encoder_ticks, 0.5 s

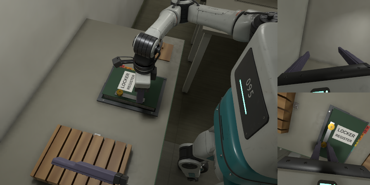R joints 70 39 -73 115 -102 100 67, 397 -144 59, 0 0 -100, 10 -99 0, 23. L joints 4 23 12 142 -152 58 33, 523 277 297, 99 -16 -4, -12 -89 44, 128. Torso joints 378. Base. Camera 379 325 735, 3 -59 -81, -99 -14 6
2844,2493,1215,3357,882,3182,2807,23,2098,2310,2190,3666,318,2713,2422,128,378,0,0,2048

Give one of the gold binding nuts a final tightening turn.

2824,2488,1239,3358,870,3199,3134,0,2098,2310,2190,3666,318,2713,2422,128,378,0,0,2048
